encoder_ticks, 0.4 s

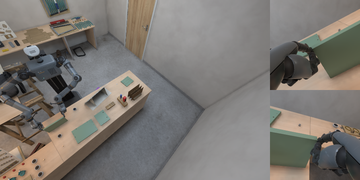R joints 14 79 -48 104 32 -27 80, 562 -375 147, 9 28 -96, 96 -28 1, 0, tips 35 77 95, 29 110 120, 6 40 65, -13 37 60. L joints 65 22 -98 92 14 -67 122, 543 -114 138, 13 -20 -97, -99 -10 -12, 0, tips 36 -77 95, 30 -111 120, 6 -40 65, -13 -38 59. Torso joints 757. Base. Camera 1471 118 1700, -35 43 -83, 63 76 13
2206,2948,1504,3234,2417,1740,2955,0,35,77,95,29,110,120,6,40,65,-13,37,60,2785,2303,931,3096,2208,1287,3436,0,36,-77,95,30,-111,120,6,-40,65,-13,-38,59,757,0,0,2048

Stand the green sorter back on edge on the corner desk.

2236,2922,1486,3209,2430,1746,2924,0,35,77,95,29,105,122,6,40,65,-13,37,59,2795,2297,923,3069,2206,1326,3430,0,35,-77,96,30,-110,120,6,-40,65,-13,-37,60,757,0,0,2048
